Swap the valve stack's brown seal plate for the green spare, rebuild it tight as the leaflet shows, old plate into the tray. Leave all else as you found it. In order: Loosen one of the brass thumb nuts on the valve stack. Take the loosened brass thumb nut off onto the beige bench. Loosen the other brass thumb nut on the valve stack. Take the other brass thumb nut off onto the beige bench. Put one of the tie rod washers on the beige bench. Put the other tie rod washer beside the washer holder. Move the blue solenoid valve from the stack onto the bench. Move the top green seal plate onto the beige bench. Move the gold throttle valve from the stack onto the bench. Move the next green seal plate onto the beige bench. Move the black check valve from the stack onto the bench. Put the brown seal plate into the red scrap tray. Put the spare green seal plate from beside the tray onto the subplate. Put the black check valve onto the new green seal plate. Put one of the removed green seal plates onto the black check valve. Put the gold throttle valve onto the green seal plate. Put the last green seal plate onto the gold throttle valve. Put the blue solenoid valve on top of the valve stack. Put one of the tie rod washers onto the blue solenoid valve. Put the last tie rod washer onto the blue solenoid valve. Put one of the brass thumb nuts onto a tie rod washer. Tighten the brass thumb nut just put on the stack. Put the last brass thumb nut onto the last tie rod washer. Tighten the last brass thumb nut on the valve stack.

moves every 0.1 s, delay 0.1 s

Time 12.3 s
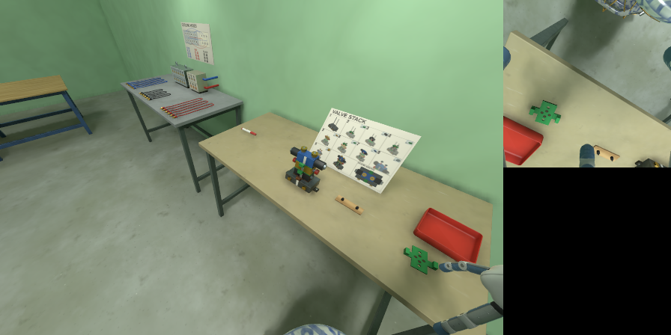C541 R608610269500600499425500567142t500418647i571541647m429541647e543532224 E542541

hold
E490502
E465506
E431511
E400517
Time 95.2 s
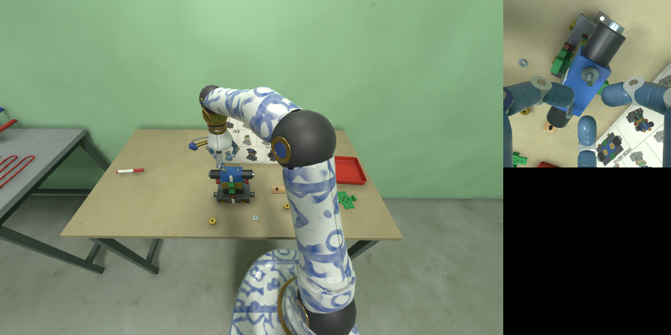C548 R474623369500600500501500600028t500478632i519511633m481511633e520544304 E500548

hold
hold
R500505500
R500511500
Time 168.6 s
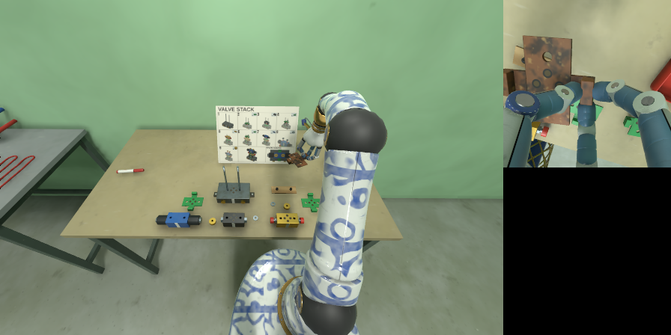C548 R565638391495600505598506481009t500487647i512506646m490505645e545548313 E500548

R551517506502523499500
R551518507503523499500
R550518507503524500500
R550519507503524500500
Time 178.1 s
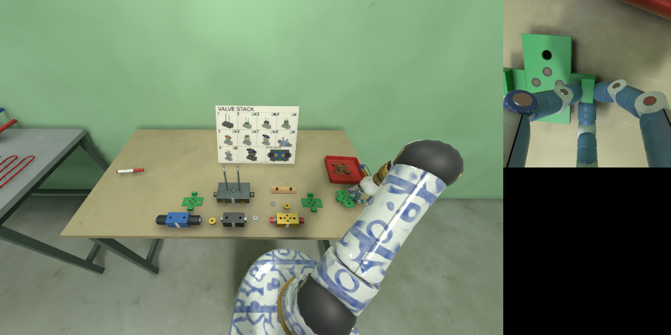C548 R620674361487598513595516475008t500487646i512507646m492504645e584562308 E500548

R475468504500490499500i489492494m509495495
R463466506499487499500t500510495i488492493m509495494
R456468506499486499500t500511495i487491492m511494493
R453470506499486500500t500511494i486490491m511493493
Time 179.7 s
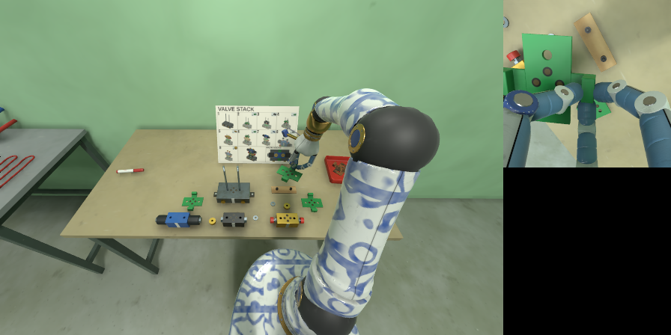C548 R543631371484599499585514550007t500488645i511507646m493504645e547538297 E500548

R447484507499486502500
R447485507499486502500
R447487507500486502500
R447488506500486502500e490507514
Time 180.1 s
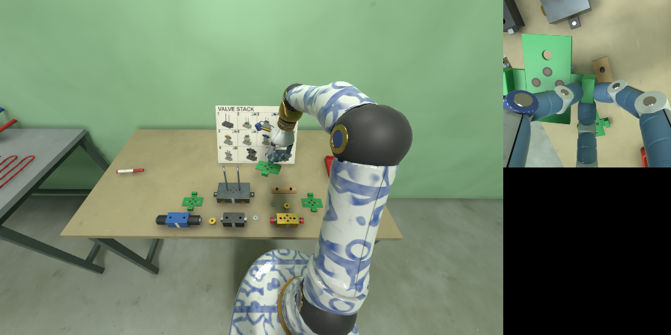C548 R520624374484599495573516567007t500488645i511507646m493504645e542539300 E500548

R447490507500486502500e489510517
R447493507500487502500e486512519
R447497507500487502500
R450501506500487503500
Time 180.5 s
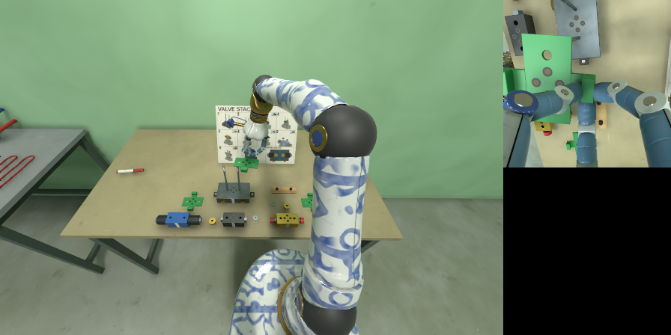C548 R497620377483598491557517580007t500488645i511507646m493504645e536543307 E500548

R463506505500490502500
R477508503500494502500i486489490
R490505501
hold
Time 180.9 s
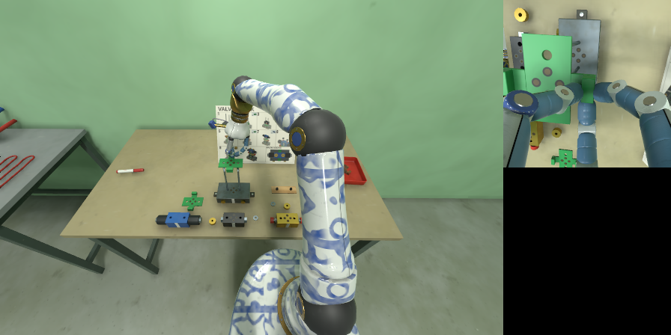C548 R483623379482598488546519587007t500488645i511507645m493504645e530549314 E500548

hold
R500505500501499500500
R500509500t500512494m509495495
R501510499
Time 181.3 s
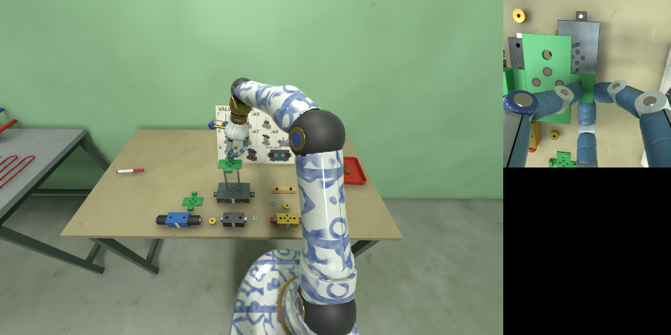C548 R483624379482598489545518587007t500488645i511507645m493504645e529550314 E500548

R501508500
R500506500
R500506500
hold
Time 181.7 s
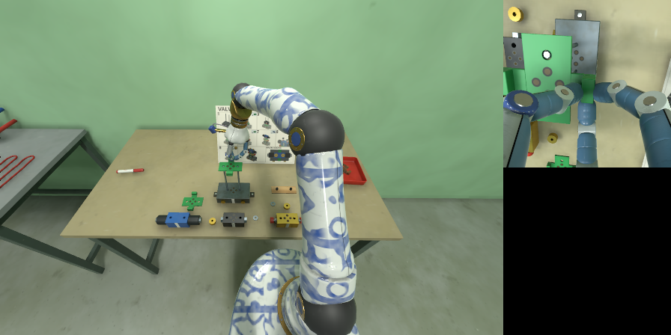C548 R483628379482598489545518587007t500488645i511507645m492504645e530550315 E500548

hold
hold
R500508500
R500517500
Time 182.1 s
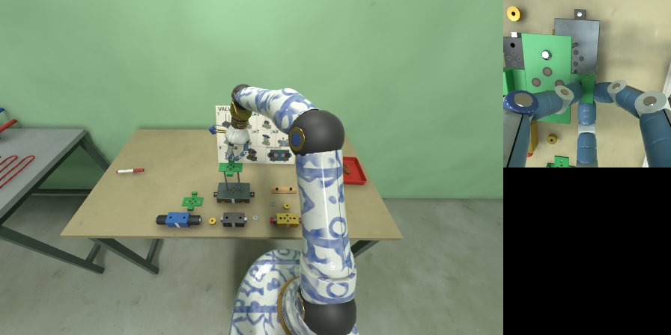C548 R483629379482598489545518588007t500488645i511507645m492504645e530550315 E500548

R500523500
R500525500
R500527500
R500528500
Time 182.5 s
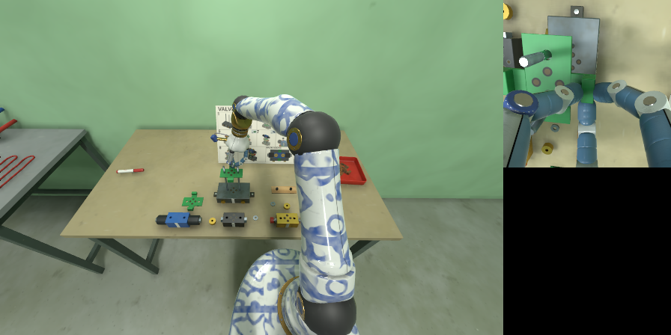C548 R483639379482598489545518587007t500488645i511507645m492504645e529552317 E500548

R500527500
R501527500
R501527500
R500528500
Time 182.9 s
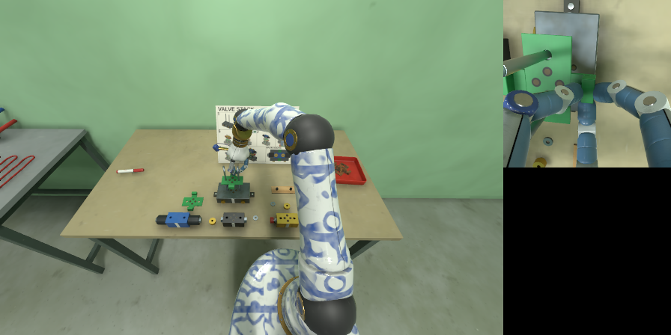C548 R483651379482598489545518588007t500488645i511507645m492504645e529556320 E500548

R500527500
R500526500
R500521500
R500515500
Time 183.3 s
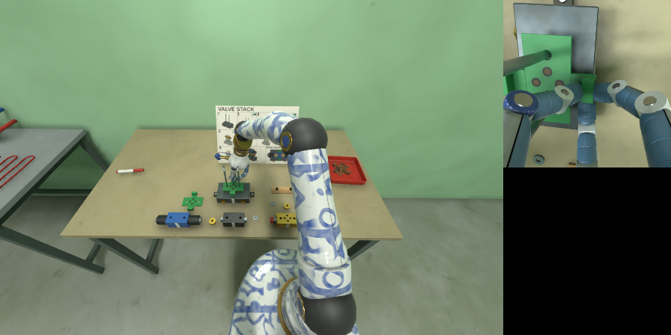C548 R483663379482598488545518588007t500488645i511507645m492504645e528560324 E500548

R500511500
R501509500
hold
hold
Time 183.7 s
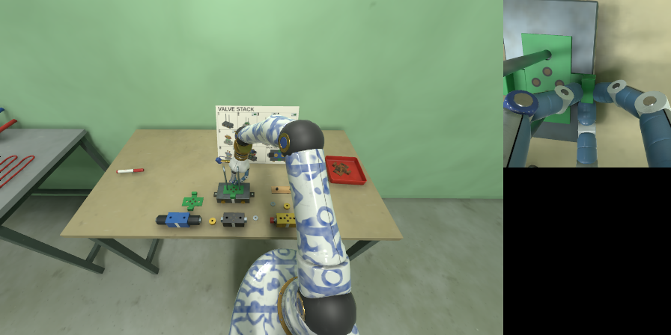C548 R483668379482598489545518588007t500488645i511507645m493504645e528562326 E500548

R500500500t499509495i489491493m506496497
Rt500503499i496497498m502499499
Rt500499500i501500500m499500500
Rt500499500i501501500m499501500
Rt500498500i501501500m498501500
Rt500498500i502501500m498501500
Rt500494500i505503500m493504500
Rt500492500i507503500m492505501
Ri505502500m492505501
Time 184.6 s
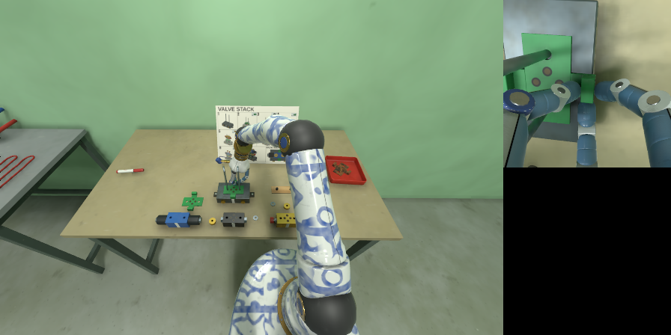C548 R483668379482598489545518588015t500484646i514509646m489506645e528562326 E500548

Rt500497501i502500501m493505502
Rm493504502
Rm493504502
Rt500501500m493504503
Rm493504503
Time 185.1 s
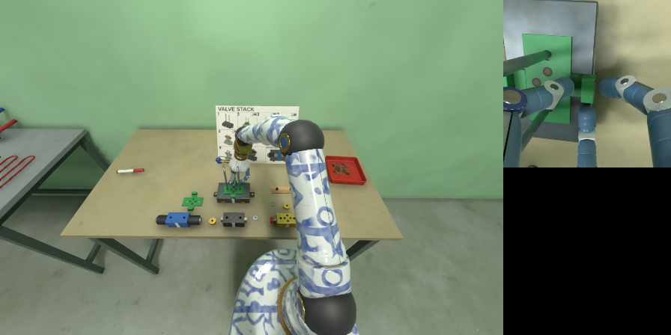C548 R483667379482598489545518588026t500477647i519511647m483510645e528562326 E500548

Rm493504503
R500500500m492504503
R500494500
R501484500m492504503
R500471500m499501501
